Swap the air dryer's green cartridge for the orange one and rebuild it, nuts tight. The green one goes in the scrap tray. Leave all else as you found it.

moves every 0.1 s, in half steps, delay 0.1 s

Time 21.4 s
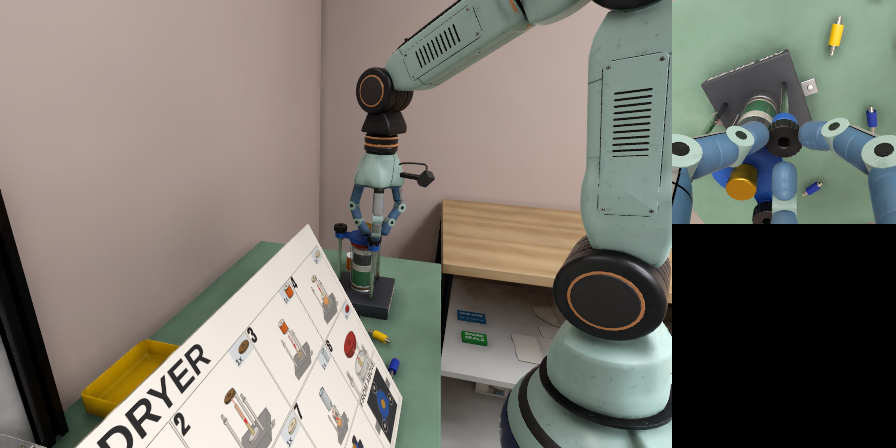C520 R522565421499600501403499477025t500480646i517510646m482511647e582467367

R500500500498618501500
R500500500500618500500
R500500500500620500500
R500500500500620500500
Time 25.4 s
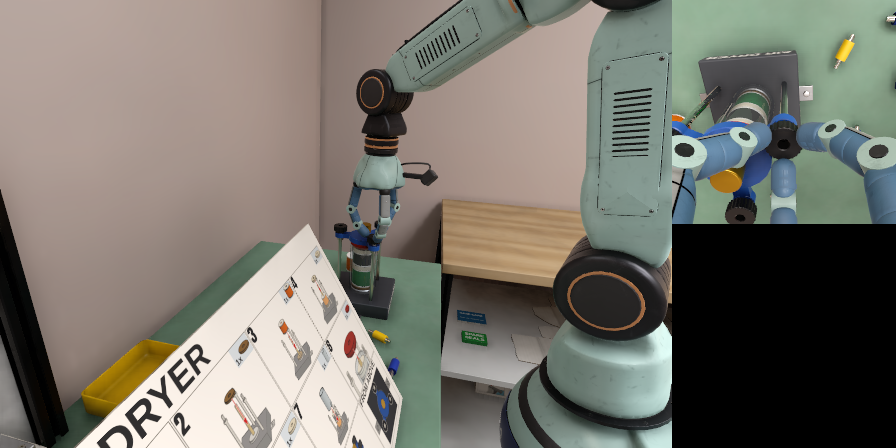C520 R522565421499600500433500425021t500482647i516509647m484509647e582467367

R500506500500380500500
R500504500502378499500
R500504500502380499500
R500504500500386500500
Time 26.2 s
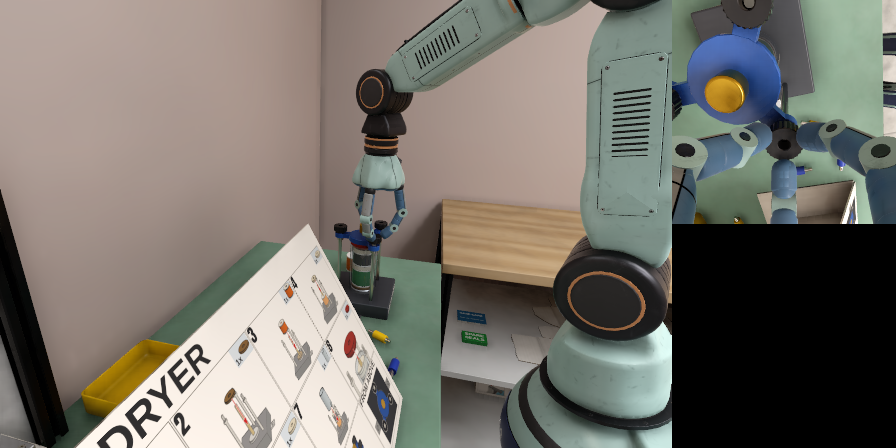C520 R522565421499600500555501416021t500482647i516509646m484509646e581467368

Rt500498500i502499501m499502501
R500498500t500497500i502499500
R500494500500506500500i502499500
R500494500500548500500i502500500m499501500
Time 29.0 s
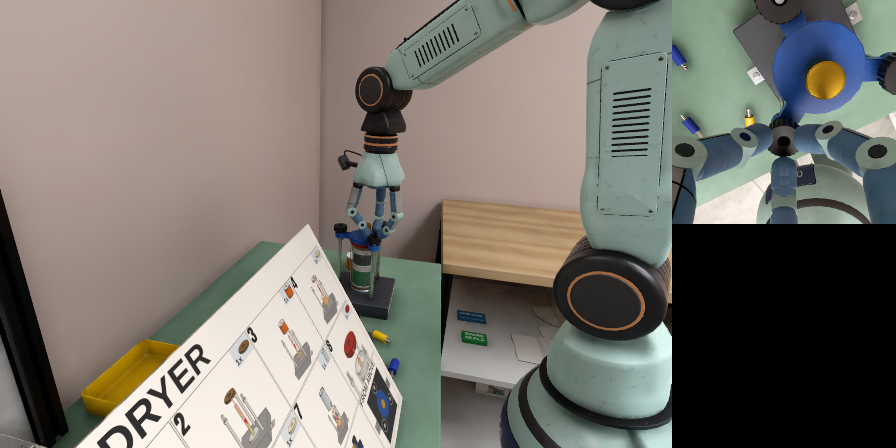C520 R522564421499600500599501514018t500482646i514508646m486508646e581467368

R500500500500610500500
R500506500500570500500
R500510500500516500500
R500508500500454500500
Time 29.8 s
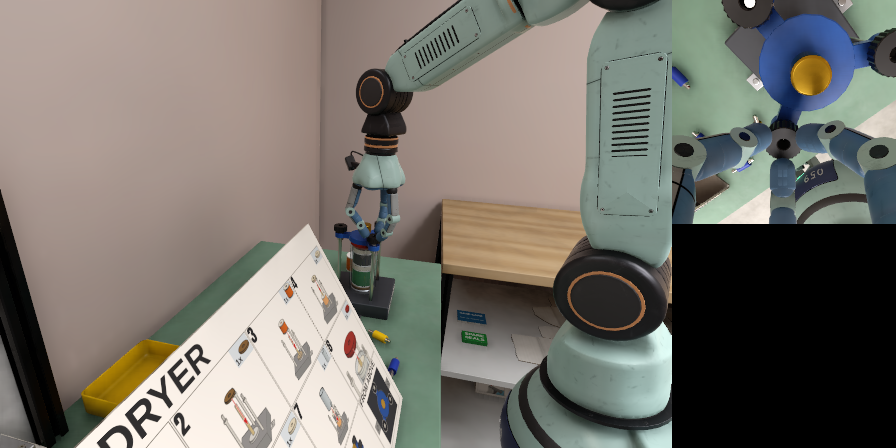C520 R522565421499600500596501528019t500482646i515509646m484508646e581468368

R500506500500378500500
R502504499500378500500m500502501
R500504500500378500500i502499501
R500506500500380500500t500500501
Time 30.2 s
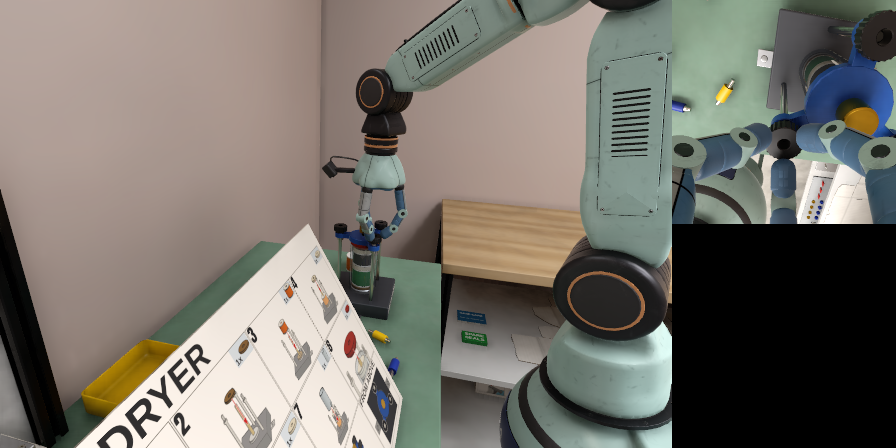C520 R522565421499600500538500593020t500482646i515509646m484509646e581467368

R500504500500378500500
R500504500502378499500m500502501
R500506500502378499500
R500506500499378498500
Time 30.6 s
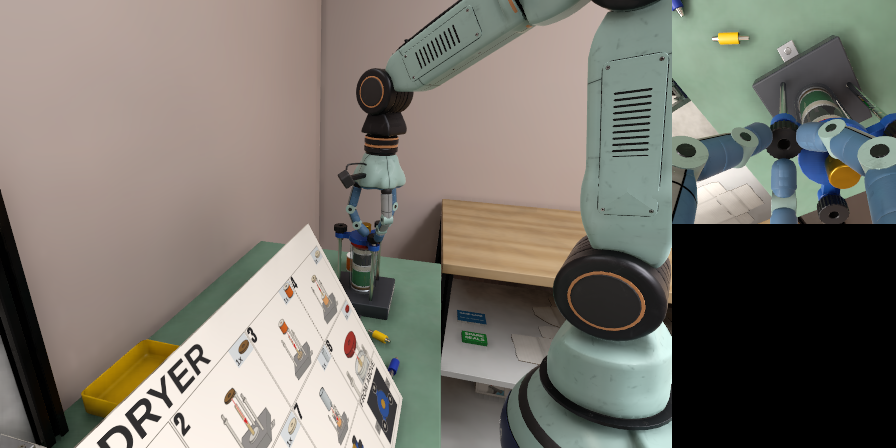C520 R522565421499600501451499587020t500482647i516509647m485509646e582467367

R500506500499380498500
R500506500500380500500t500499500
R500506500500378500500
R500506500500378500500m499501501
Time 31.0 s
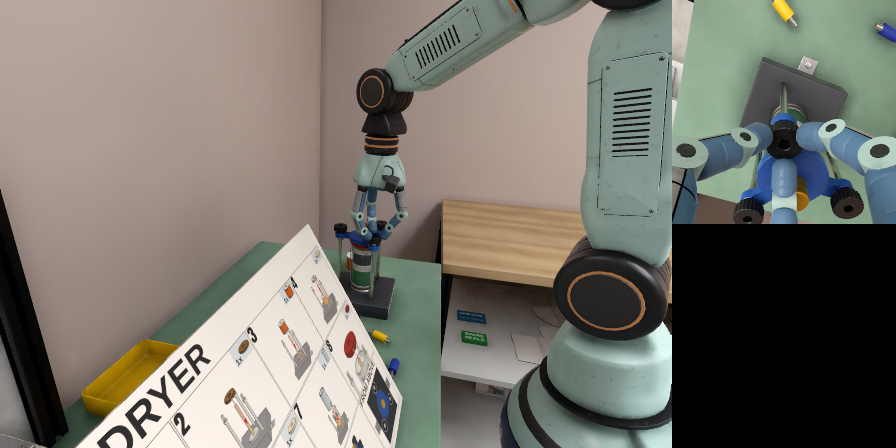C520 R522565421499600500404499528020t500482647i516509647m485509646e582467367

R500504500501378497500i500499501
R500504500501380497500
R500506500500380500500
R500506500500380500500
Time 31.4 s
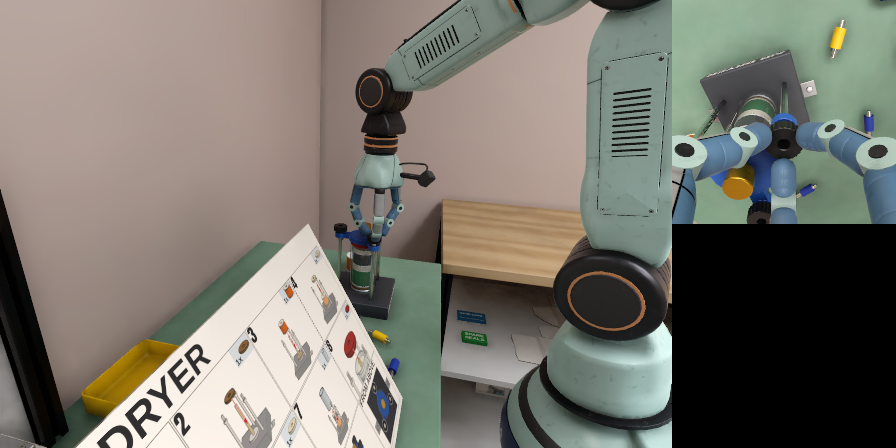C520 R522565421499600500418500443020t500482647i516509647m484509647e581467368

R500506500500378500500
R500506500502380499500i501499500
R500506500502380499500m500502501
R500506500499378498500
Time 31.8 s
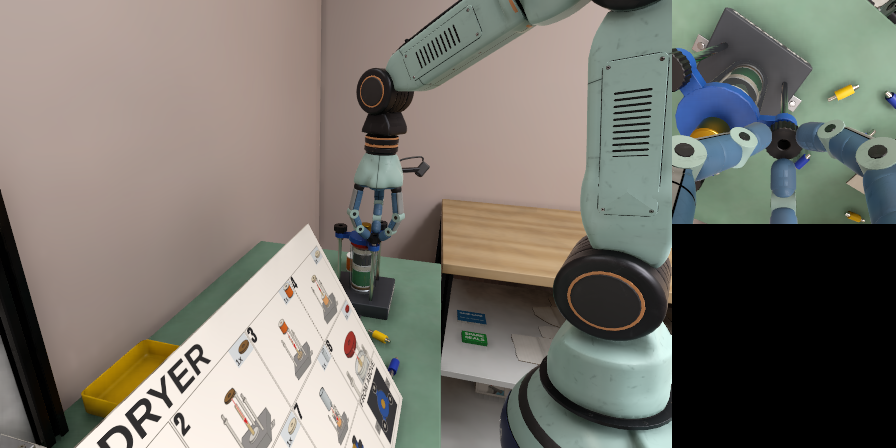C520 R522565421499600501505501400020t500482647i516509647m484509647e582467367

R500506500499386498500i501499500
R500506500500430500500
R500506500500472500500
Ri500499500
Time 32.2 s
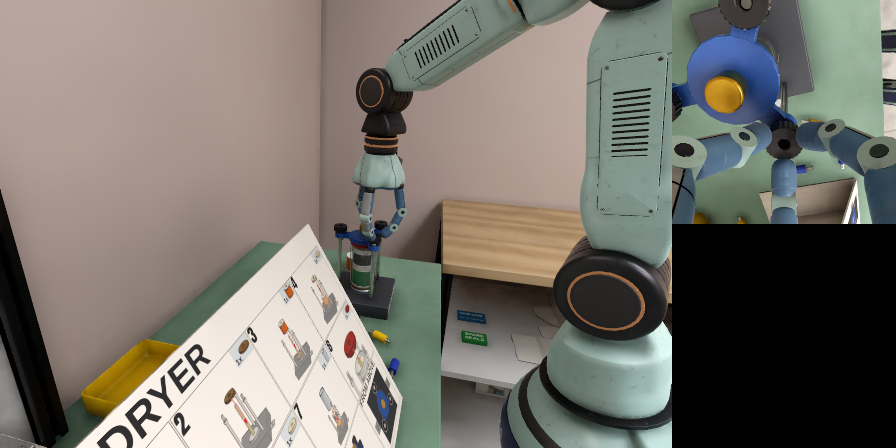C520 R522565421499600500554501416020t500482647i516509647m484509647e581467368

hold
R500504500t500498500i502501500m497504501
R500500500t500497499i503501499m497504500
R500494500500506500500m497504500
R500494500500546500500t500499500i502501500m499501500
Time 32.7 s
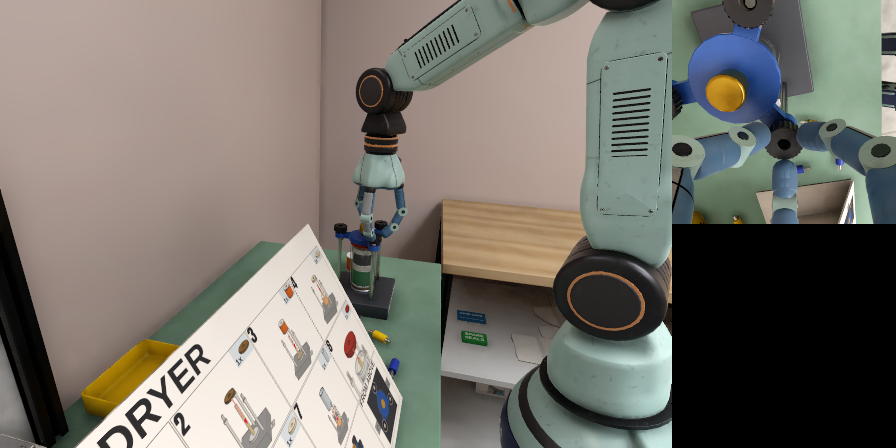C520 R522565421499600500555500417024t500480646i517509646m483511647e581468368

R500498500500588500500i500501501m500498500
R500500500500608500500
R500500500500612500500
R500500500500614500500
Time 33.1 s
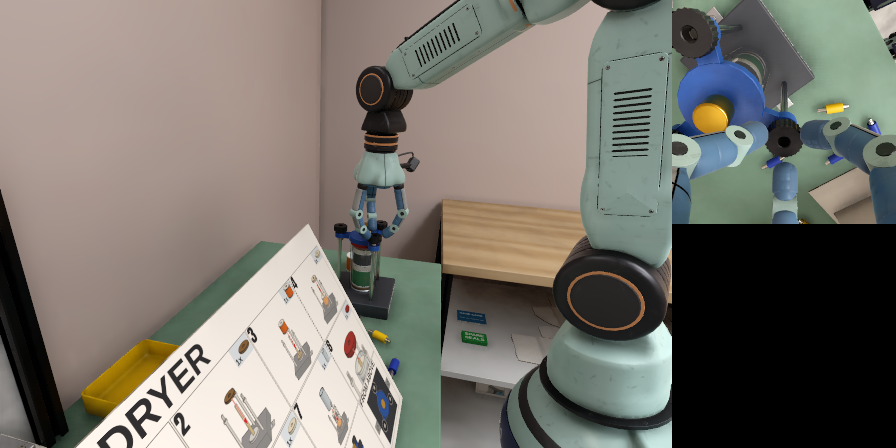C520 R522564421499600500493500400026t500479646i518511647m482511647e582467367

R500500500500612500500
R500500500500612500500
R500500500500612500500
R500500500500612500500
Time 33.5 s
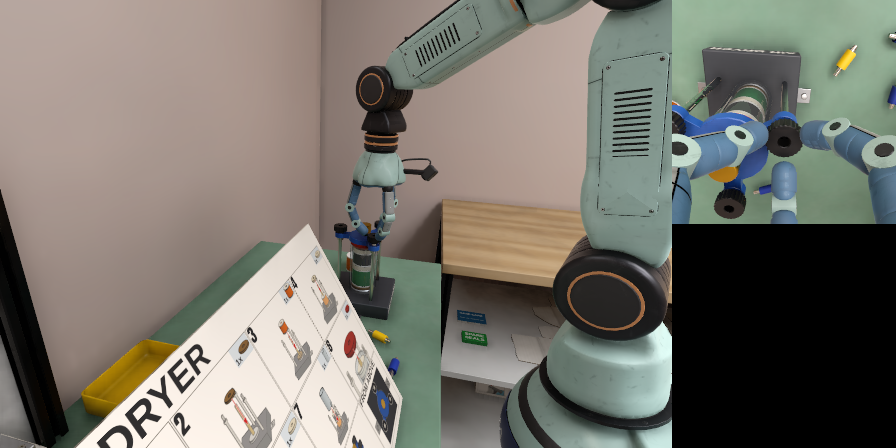C520 R522564421499600500427500431026t500479646i518511647m482510647e582467367

R500500500498614501500
R500500500498612501500
R500500500500612500500
R500500500500614500500
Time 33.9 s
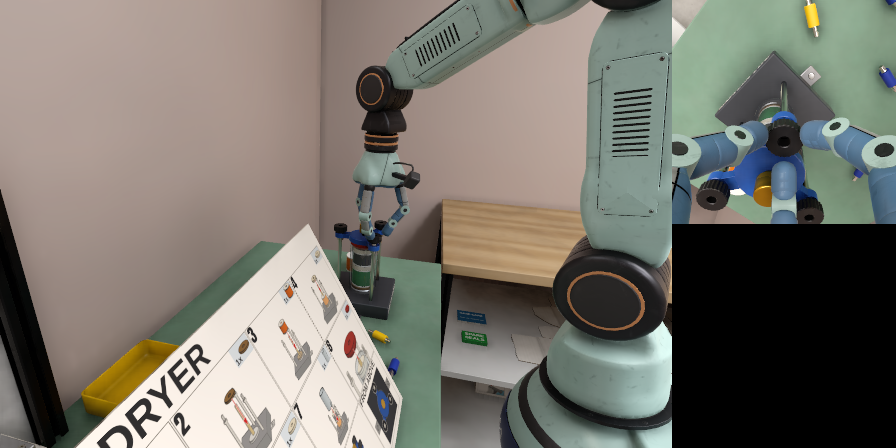C520 R522564421499600500400499509026t500479646i518511647m482510647e582467367

R500500500500612500500
R500500500500612500500
R500500500500614500500t500501500m501499499
R500500500501614502500t500506498i491495496m509495496
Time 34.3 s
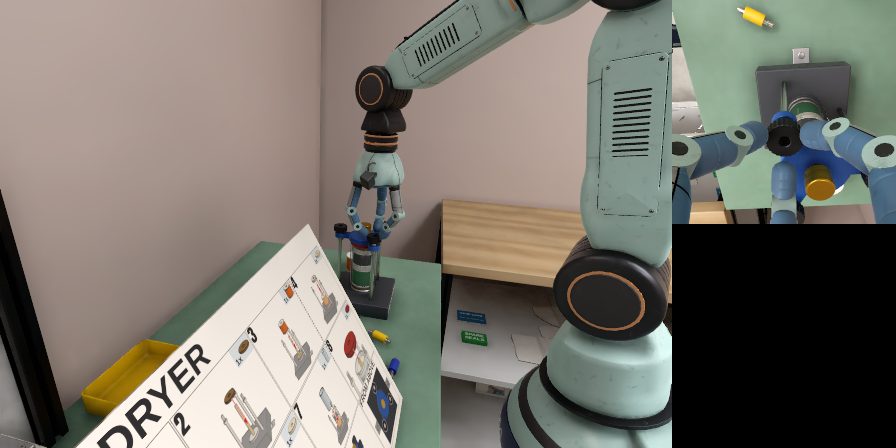C520 R522564421500600500441500581026t500479646i518511647m482510647e582467367

R500500500501612502500t500503500i498498500m502499500
R500500500498612501500t500508497i489493495m510494495
R500500500498612501500t500498501i502501501m498501501
R500500500500612500500t500498502m497502502
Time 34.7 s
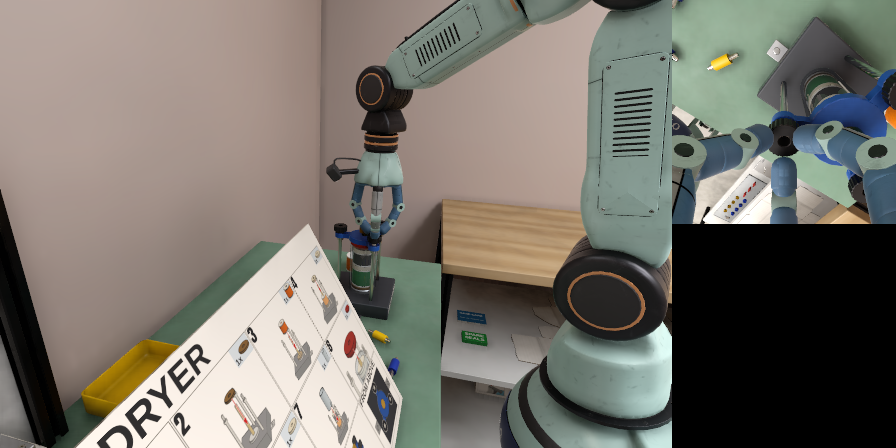C520 R522564421499600500522500598014t500484645i513507645m487507645e582467367

R500500500500612500500t500496502
R500500500500614500500
R500500500500614500500i501501501
R500500500500614500500
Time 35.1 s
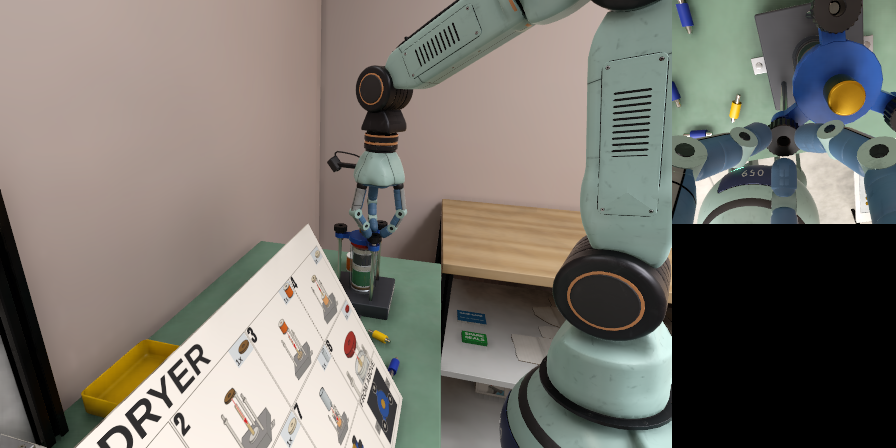C520 R522564421499600500592501538020t500482647i515509646m485509647e582467367

R500502500500604500500
R500506500500564500500
R500510500500516500500
R500508500500456500500
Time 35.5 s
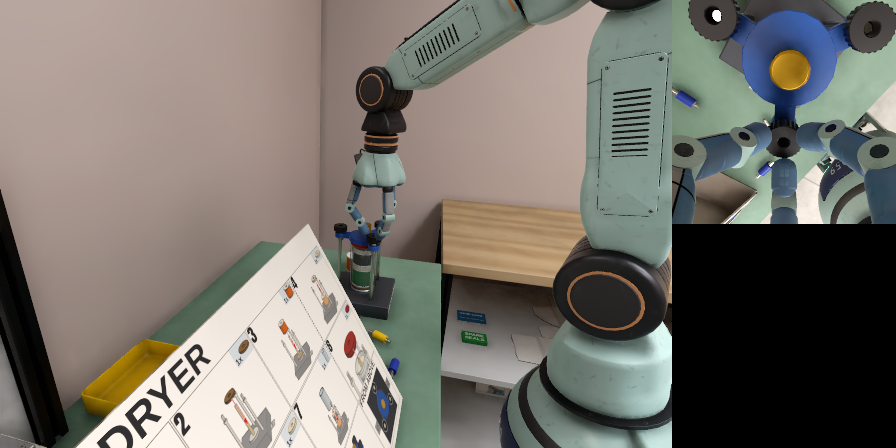C520 R522565421499600500598501480020t500482647i516509647m485509647e581467368

R500506500500410500500
R500504500502390499500i500499500
R500504500502386499500t500501500
R500504500500386500500
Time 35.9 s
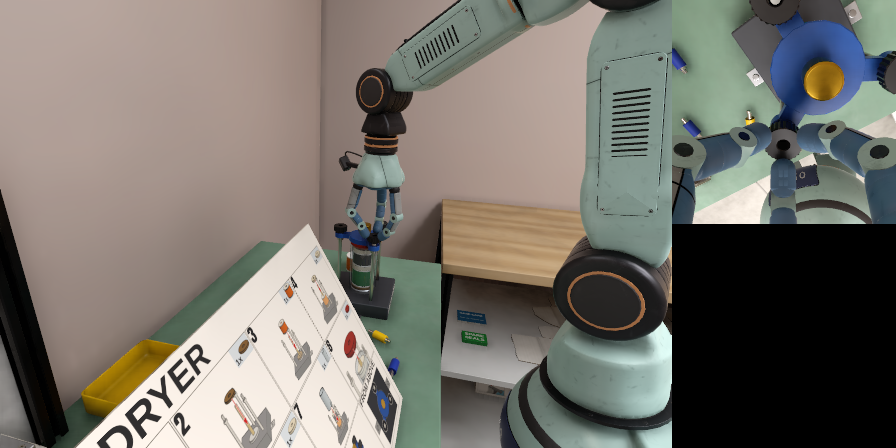C520 R522565421499600500595501533020t500482647i515510647m484508646e581467368

R500504500500386500500
R502504499500384500500i501498500
R502504499499384498500
R500504500499386498500
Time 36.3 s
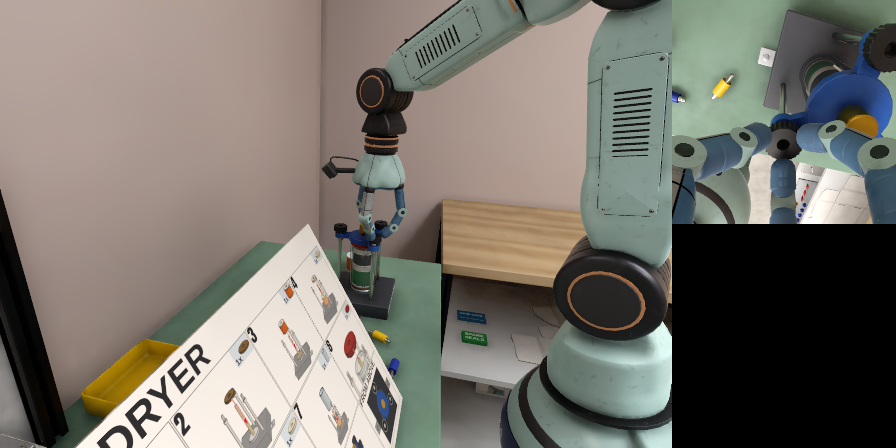C520 R522565421499600501539500592020t500482647i515510647m484509646e582467367

R500504500500384500500m500501500
R500504500500386500500
R500504500502386499500
R500504500502384499500
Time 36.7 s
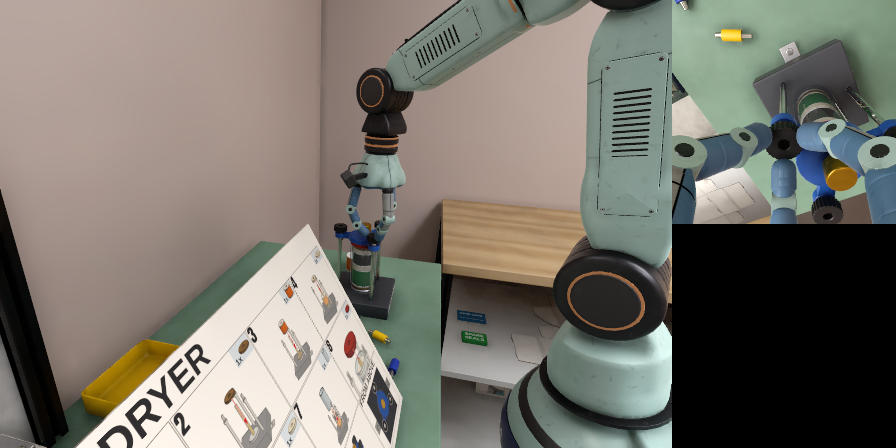C520 R522565421499600500457499590020t500482647i516509647m484509646e582467368

R500504500499386498500
R500504500499386498500i499498500
R500504500500386500500
R500504500500384500500m500500501
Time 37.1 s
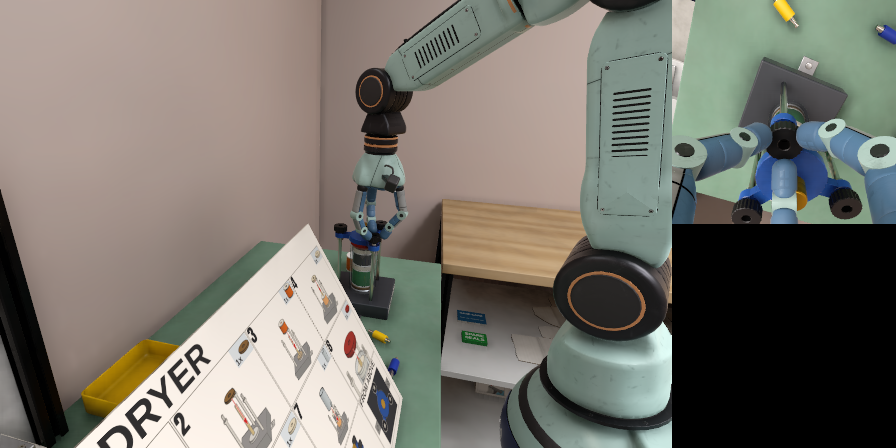C520 R522565421499600500401499517020t500482647i516509647m484509646e582467368

R500504500502392499500
R500504500502432499500
R502504499499474498500i499499499
hold
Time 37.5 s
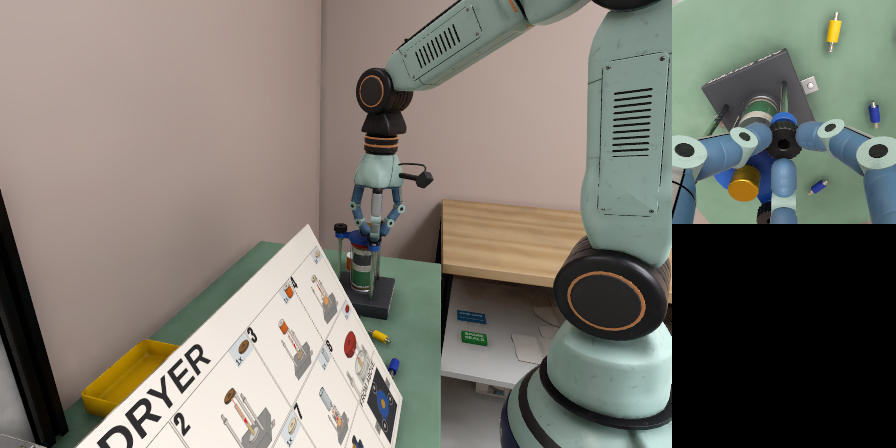C520 R522565421499600501409499458020t500482647i516509647m484509647e582467367

hold
R500502500t500494500i505502499m495504500
R500498500t500491500i507503500m492505500
R500500500t500491500i507504500m492506500
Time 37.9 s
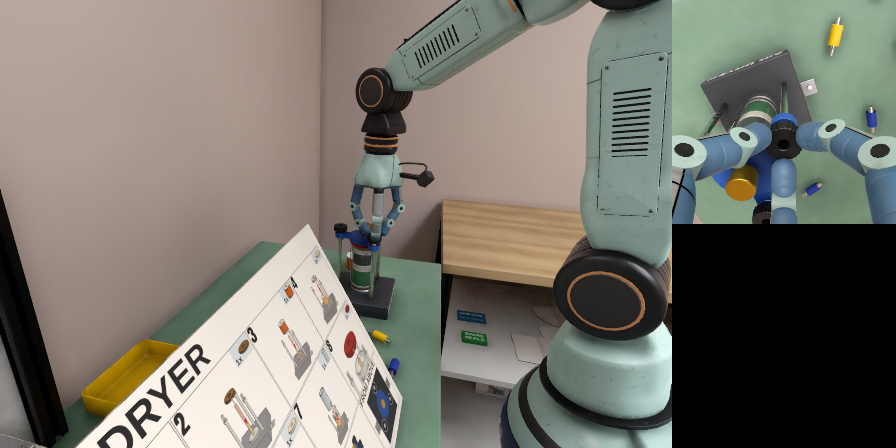C520 R522565421499600500410499456022t500481647i516509646m484509647e581467368

R500504500t500497500i503503501m496502500
R500510500m499500500
R500512500t500506500i496498500m505496500
R500508500t500505500m509494500
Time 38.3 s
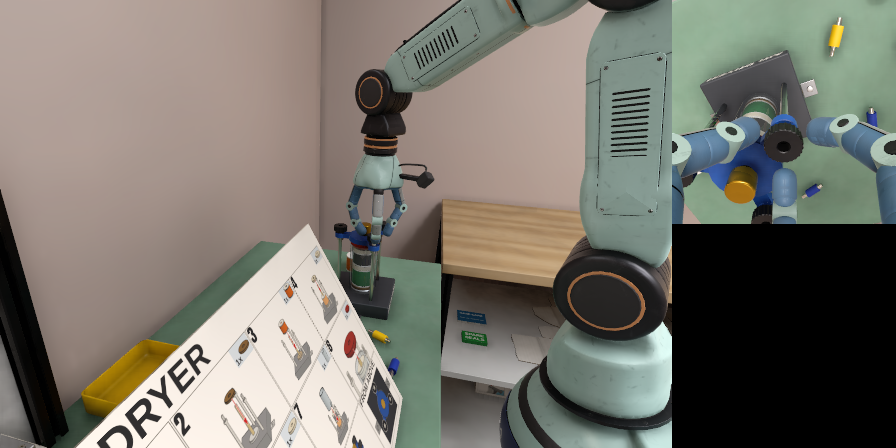C520 R522566421500600500410500456037t500474647i522513647m477514647e581468368

Rt500505500i496497500m505497500
Rt500505500i496498500m505497500
Rt500505500i496498500m501500499
Rt500502499i497498499m505497498
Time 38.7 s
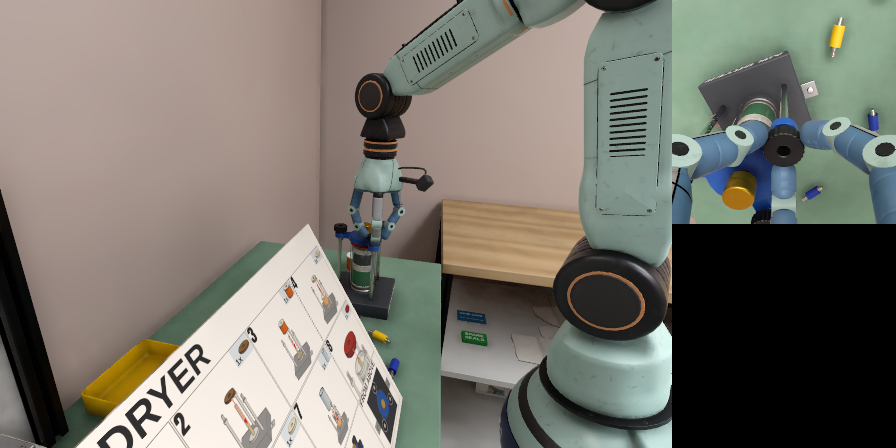C520 R522567421500600500410500456025t500480647i518510647m483510648e581468368

Rt500505497i493496496m509494495
Rt500507496i490494494m512493494
R500500500500494500500
R500498500500466500500i492495496
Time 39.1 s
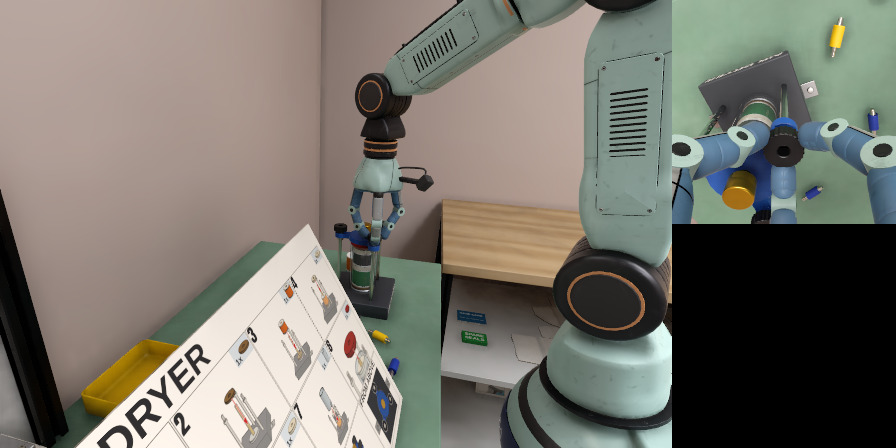C520 R522567421500600500410500456023t500480646i517510646m483509647e581468368

R500496500500436500500
R500496500500422500500
R500498500500424500500t500508496i490494495m512493494
R500498500500454500500t500510495i488494494m514492493
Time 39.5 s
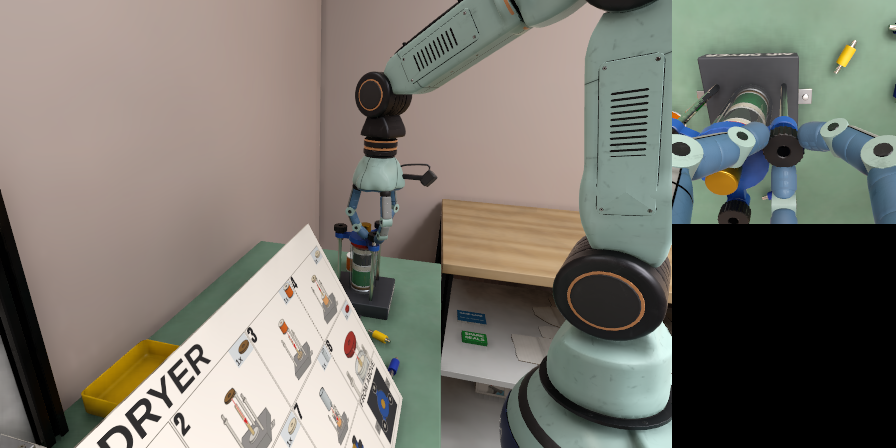C520 R522566421499600500435500424022t500480646i517509646m484509646e581468368

hold
R500500500500498500500t500508497i490494495m512493494
Rt500506498i492495497m510494496
Ri492495496
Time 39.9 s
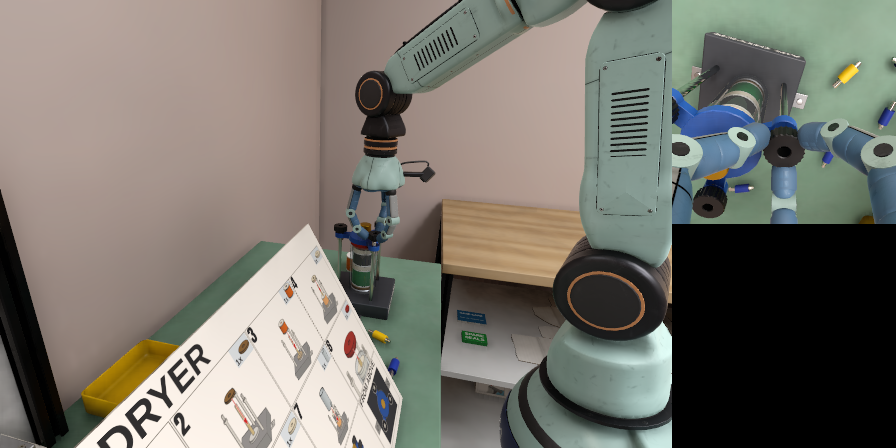C520 R522566421499600500452500412022t500481646i517510646m484509646e581468368

R500498500
R500484500t500507497i491496496
R498470501500502500500
R489462497500510500500
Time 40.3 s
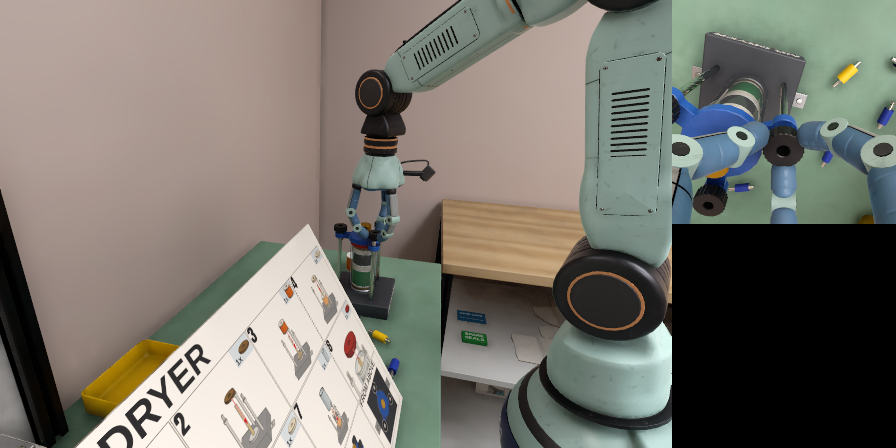C520 R522564421499600500452500413023t500480646i517509646m484509647e582467367

R473462495500522500500
R448478492500542500500
R424494488500562500500
R403504485500578500500t500508497i490495496m512494494
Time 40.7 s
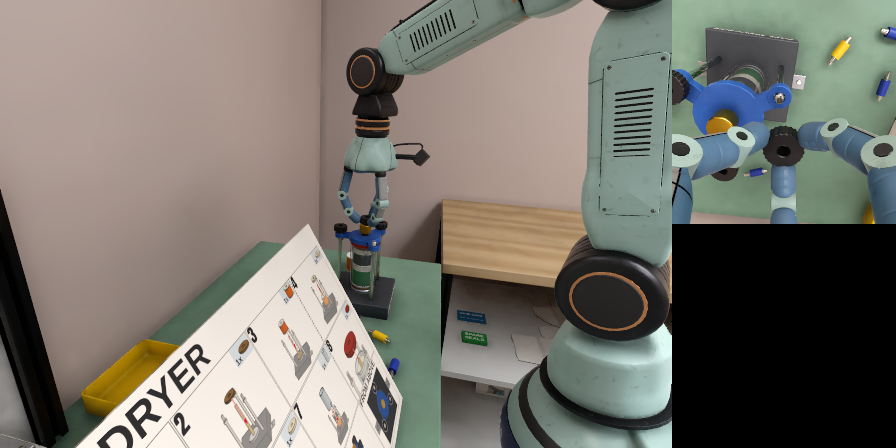C520 R516557420499600500437500423023t500480646i517509646m484509647e581468368

R390510482499592503500t500509496i489494495m513493493
R390528482499600503500t500510496i488493494m514492492
R398548484499602503500
R409570486499600503500
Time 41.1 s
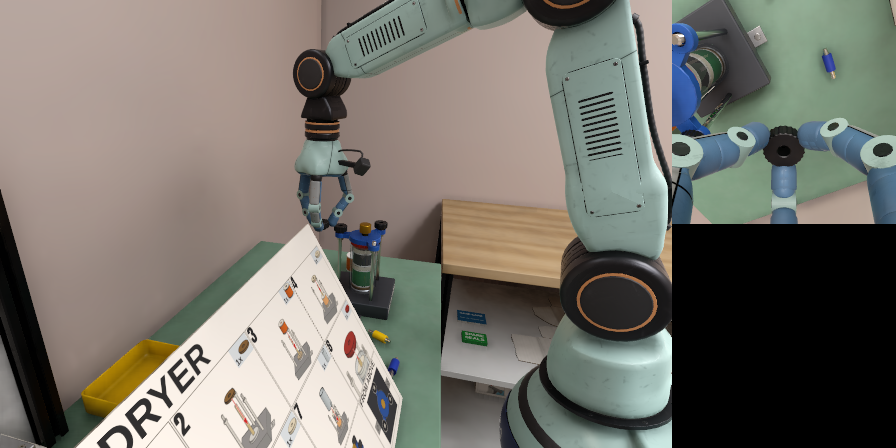C520 R491562416500600500401500487022t500481646i517509646m484509646e562474378

R418584485499600503500i487494494
R423588487499596503500
R424590488499596503500
R426590487499596503500
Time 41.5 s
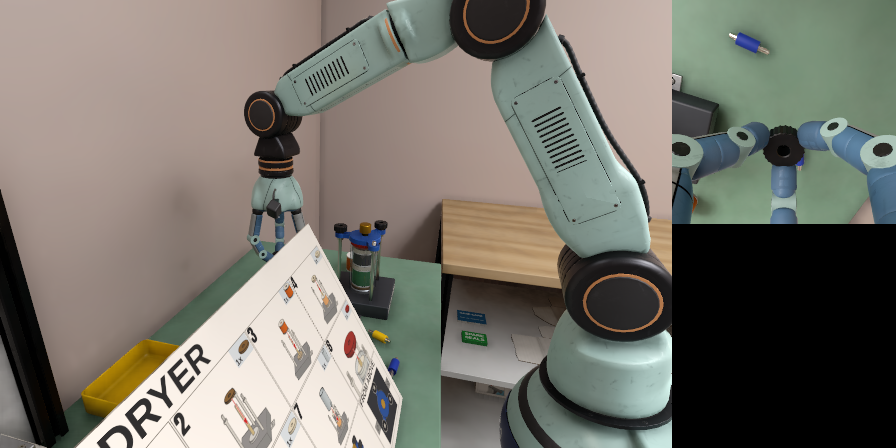C520 R475577413500600500413500550022t500481646i517509646m484509646e549481382

R430586490501590502500
R443580491501574502500
R461568494499552503500
R481558496499528503500
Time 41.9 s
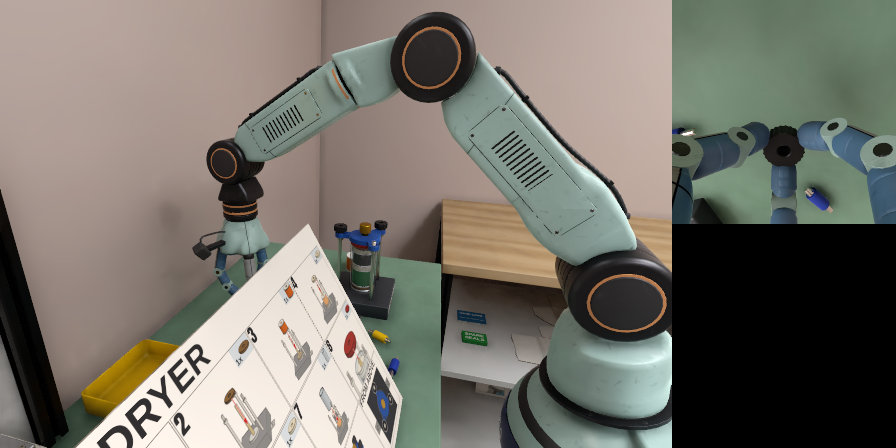C520 R459597411501600500465500594022t500481646i517509646m484509646e531496386

R493548500
R501534502
R501522502
hold
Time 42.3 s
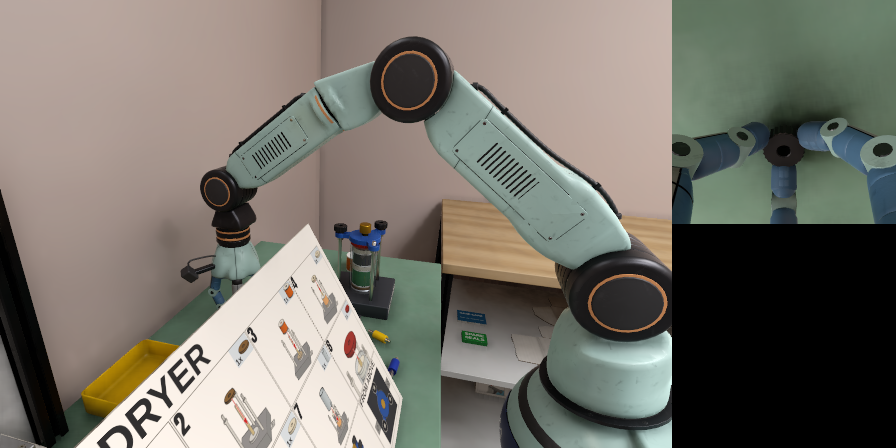C520 R458606410500600500472500596022t500481646i517509646m484509646e528499386

R500502500
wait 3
R500500500t500508497i491495496m510494496
Rt500503499i497498499m503498499
Rt500499500i501501500m499500500
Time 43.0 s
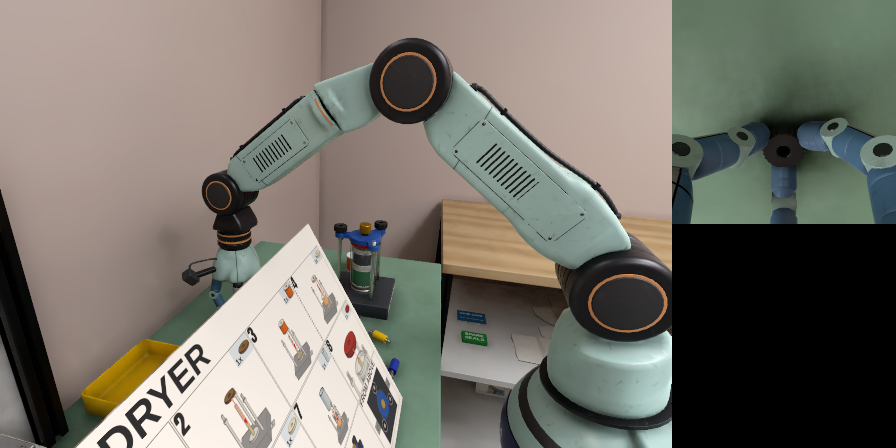C520 R457607410499600500472500596024t500480646i518510646m483510647e528499386

Rt500497500i503502500m498501500
Rt500495500i504502500m496502500
Rt500492500i506504500m492505499
Rt500495500
Ri503502500m496502500
